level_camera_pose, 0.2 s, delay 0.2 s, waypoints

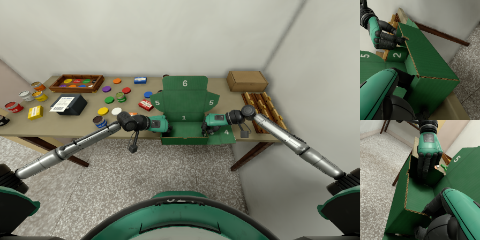R 126 529 317, -29 96 -5, -94 -27 23, 0, tips 12 42 122, 17 52 125, 7 45 62, -10 43 56, -22 42 51. L -88 528 340, 1 88 48, -100 1 0, 12, tips 15 -35 122, 25 -62 124, 9 -62 124, -10 -43 54, -22 -42 50. Base. Head 0 49. Camera 1345, 0 80 60, 100 0 0
R531632329471596495406473523000t500500500i500500500m500500500r500500500l500500500 L478632335501588548400501500012t500500500i500500500m500500500r500500500l500500500 B500500500 E500500

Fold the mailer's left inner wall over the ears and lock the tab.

R532632329472596494406473522000t507524489i506470484l500499500 L478633335500588547400500500011t500502501i499500501m499502500r500502506l501501504 B499500500 E499500
